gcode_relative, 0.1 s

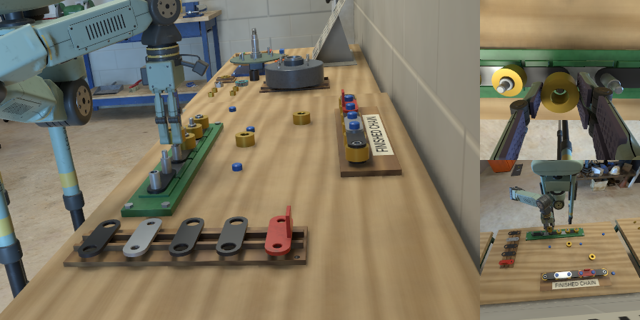R 515 -61 85, 0 0 -100, 11 -99 0, 43. Base. Camera 933 -1031 380, -26 90 -33, 96 25 -9

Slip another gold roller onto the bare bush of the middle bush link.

G91 G1 X0.2 Y0.0 Z-6.5 A0.0 B0.0 C0.0 S31.7
